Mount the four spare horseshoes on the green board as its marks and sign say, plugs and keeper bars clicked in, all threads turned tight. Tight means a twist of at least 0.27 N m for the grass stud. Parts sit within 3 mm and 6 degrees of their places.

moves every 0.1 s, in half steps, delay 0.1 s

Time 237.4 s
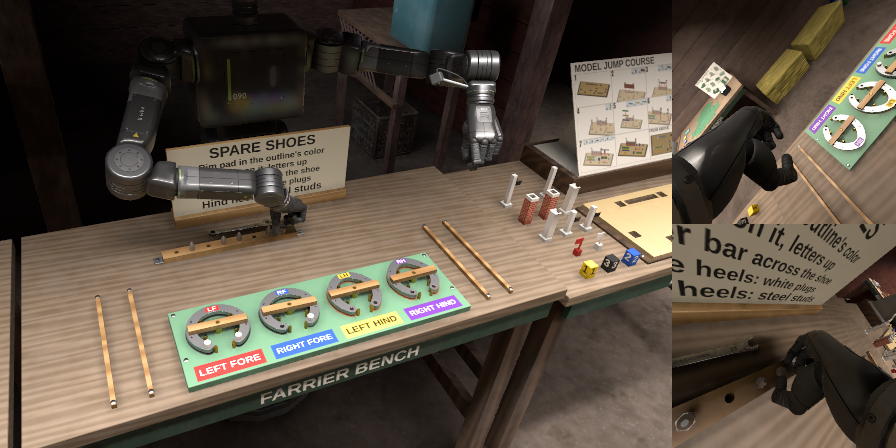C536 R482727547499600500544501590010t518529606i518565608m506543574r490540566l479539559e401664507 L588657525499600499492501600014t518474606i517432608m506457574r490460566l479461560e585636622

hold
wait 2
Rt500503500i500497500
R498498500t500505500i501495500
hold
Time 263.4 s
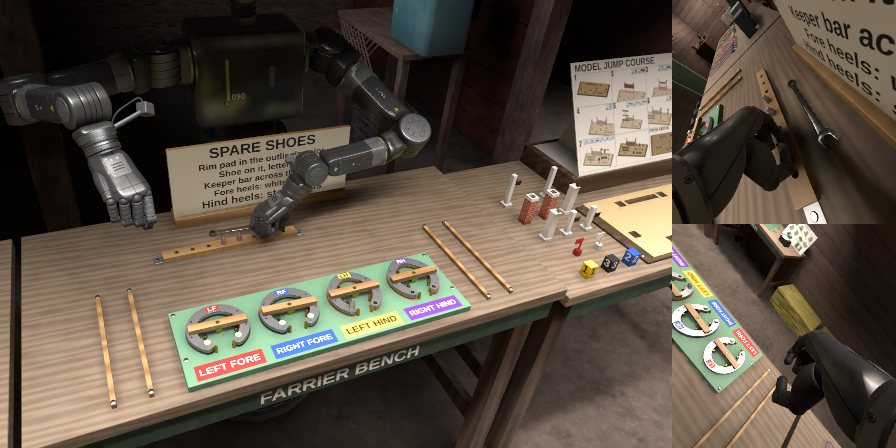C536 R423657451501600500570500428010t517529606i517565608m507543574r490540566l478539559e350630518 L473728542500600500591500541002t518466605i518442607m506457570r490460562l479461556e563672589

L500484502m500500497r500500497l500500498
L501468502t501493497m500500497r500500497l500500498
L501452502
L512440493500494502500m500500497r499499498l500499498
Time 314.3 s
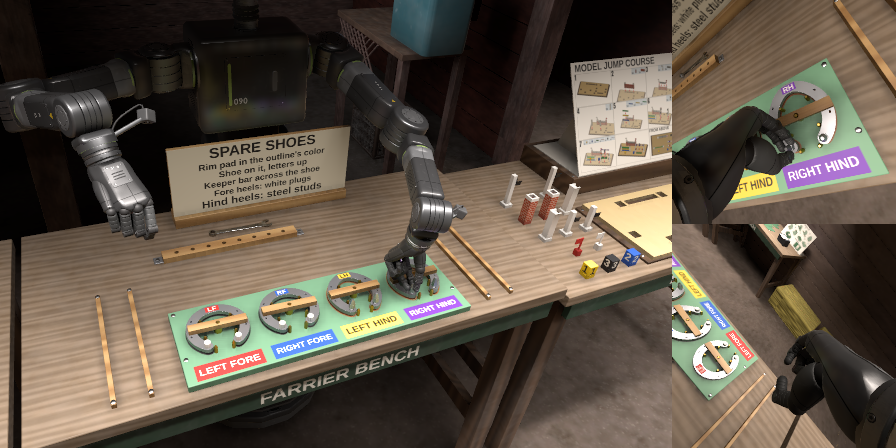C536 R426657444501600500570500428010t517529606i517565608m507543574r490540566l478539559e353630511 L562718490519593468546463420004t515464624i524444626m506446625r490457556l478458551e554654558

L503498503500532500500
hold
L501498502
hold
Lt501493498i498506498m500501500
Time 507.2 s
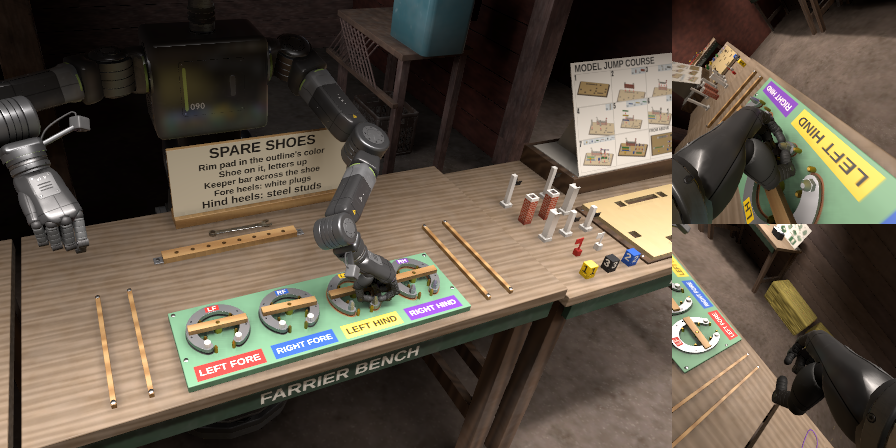C536 R401657433501600500570500429010t517529606i517565608m507543574r490540566l478539559e328631500 L540724480500600500401500483003t517467606i519441608m506457574r490459566l479461559e531664553

Lt501487493i502512492m500500498r500500498l500500498
Lt503478487i505518486m500500497r500500497
L500498502500504500500i504519486m500500497l501500497
L501498502500508500500t503476485i505522484m500500497r500500497
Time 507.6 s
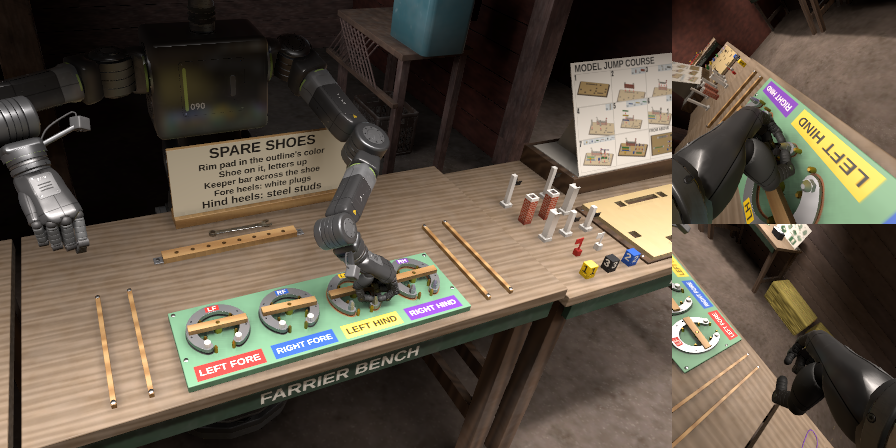C536 R401657433501600500570500429010t517529606i517565608m507543574r490540566l478539559e328631500 L540724480500600500401500483002t518467606i518442608m506457572r490460564l479461557e531664553

L501498502500512500500t503475484i505523483m500500497r500500497l501500498
L502498500498512500500t503475483m500500497r500500497l500500498
L502498500500512502500i506524482m500500497r500500497l500500498
L502498500500512502500m500500497l500500498
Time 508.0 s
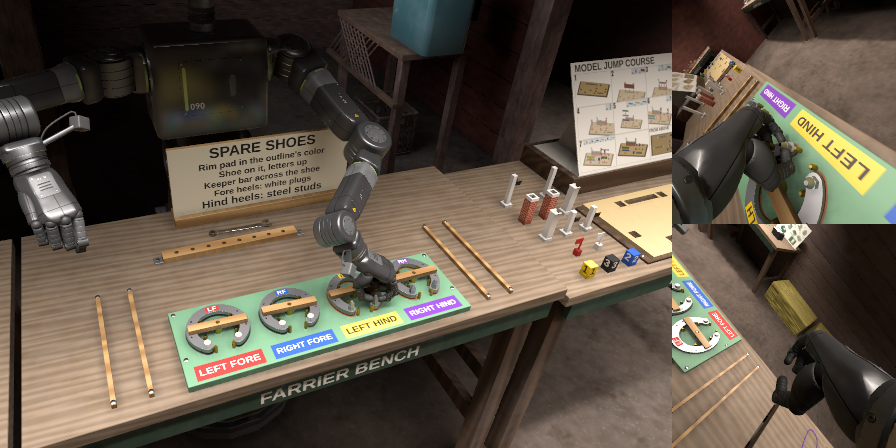C536 R401657433501600500570500429010t517529606i517565608m507543574r490540566l478539559e328631500 L540724480500600500400500491001t519466606i518442608m506456568r490460560l479460555e532664554

L502498500500512500500m500500497r500499497l500499498
L502500500498514500500
L502500499498514501500i506523481m500499498l500499498
L502500499500512502500m500499498r499499499
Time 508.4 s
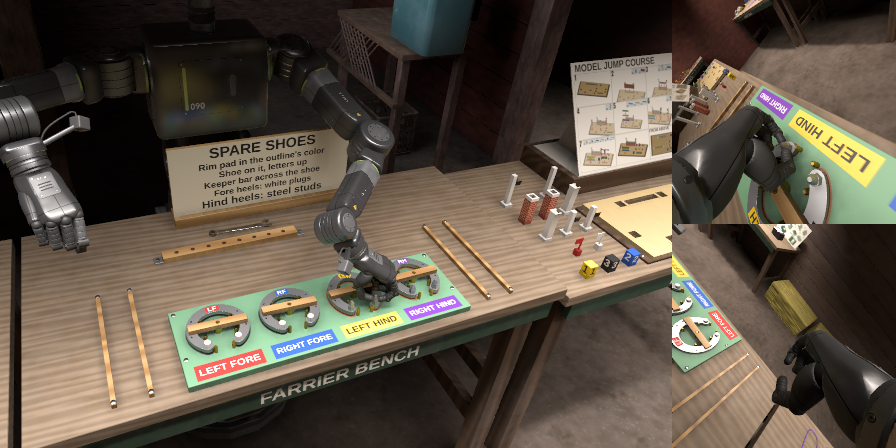C536 R401657433501600500570500429010t517529606i517565608m507543574r490540566l478539559e328631500 L540724480500600500400500500001t520466607i518443609m506456565r490459557l479460552e534664556

L502500499500512500500
L500500498500512500500e507492504
L500500498500514502500t501476483r500499499l500499500
L500500498500514502500
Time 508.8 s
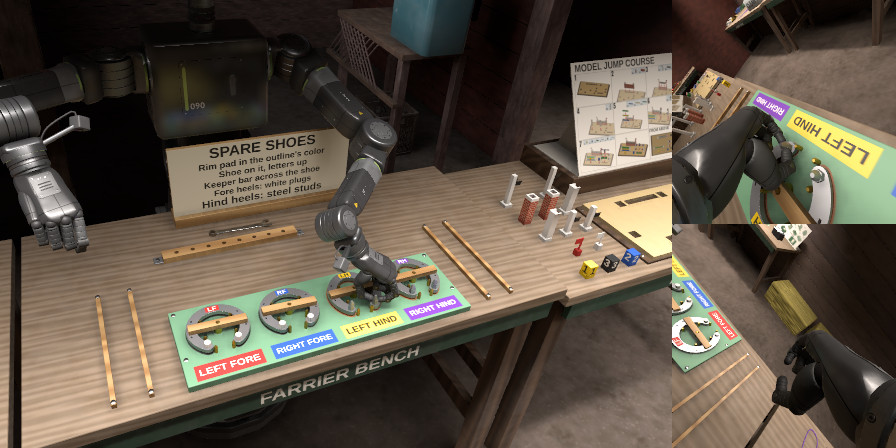C536 R401657433501600500570500429010t517529606i517565608m507543574r490540566l478539559e328631499 L540724480501600500400501508001t520465606i518443609m506455563r490458557l478459551e536664558

L500500498500514502500
L500500498500512500500
L500500498500512500500
L500500498500514500500
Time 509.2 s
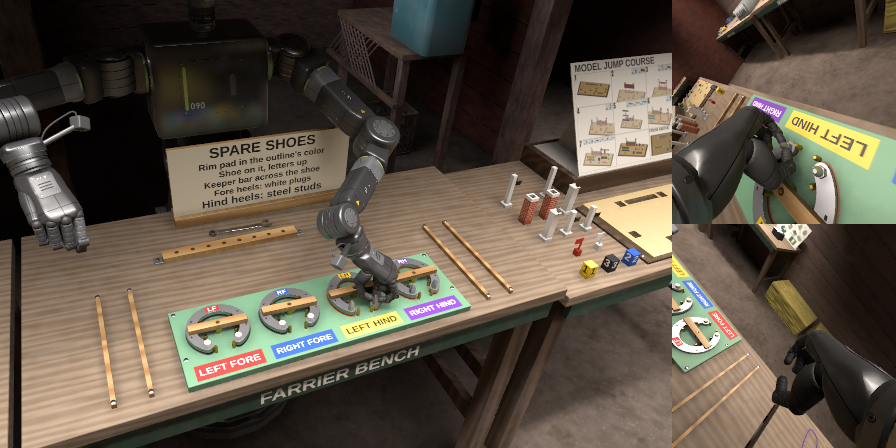C536 R401657433501600500570500429010t517529606i517565608m507543574r490540566l478539559e328631499 L540724480500600500401500517001t520465606i518443609m506455563r490458556l478458551e538663560

L500500498500514502500
L500500498498514501500
L500500498498514501500
L500500498500514500500
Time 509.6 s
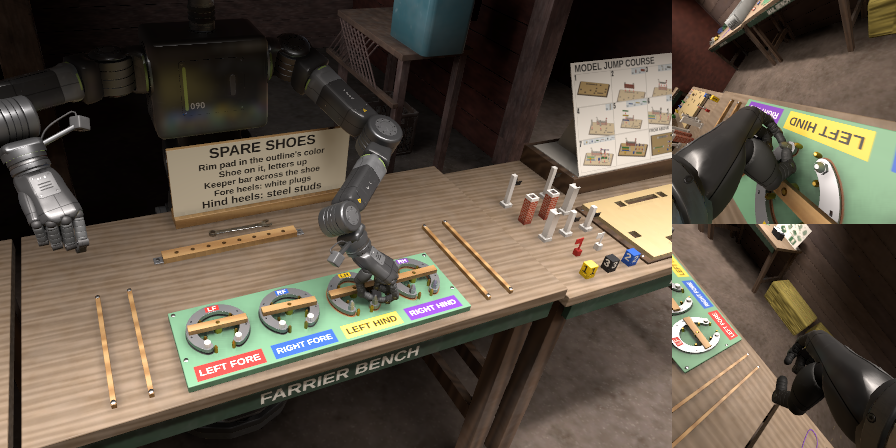C536 R401657433501600500570500429010t517529606i517565608m507543574r490540566l478539559e328631500 L540724480500600500403500526001t521465606i518443609m506455563r490458556l478458551e540663561

L500500498500514500500
L500500498500514500500
L501500496500514502500
L501500496500512502500t499476483i506524480
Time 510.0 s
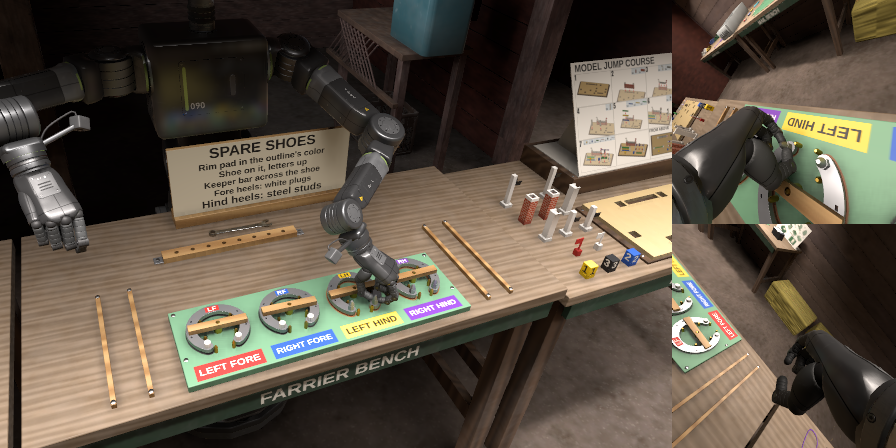C536 R401657433501600500570500429010t517529606i517565608m507543574r490540566l478539559e328631500 L540724480500600500406500534001t521465606i518443609m506455563r490458556l478458551e541663563

L500500498500508500500
hold
hold
L499500498498506501500
